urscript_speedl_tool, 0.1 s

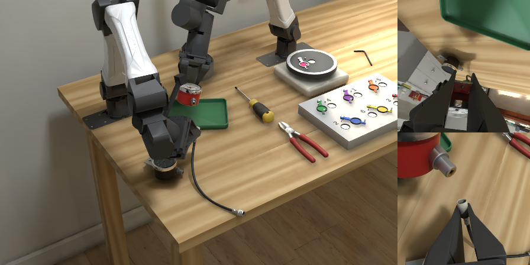R -32 838 1115, 53 77 36, 82 -37 -43, 13. L -50 802 1246, -20 80 -56, 97 23 -3, 23. Camera 924, -2 60 80, 100 3 0

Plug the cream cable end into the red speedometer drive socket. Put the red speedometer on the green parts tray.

speedl(in_tool([-0.041, 0.045, -0.016, -0.16, -0.45, -0.73]), a=5) # right
rq_move(245) # right
speedl(in_tool([-0.013, 0.027, 0.054, 0.06, 0.06, -0.17]), a=5) # left
rq_move(209) # left
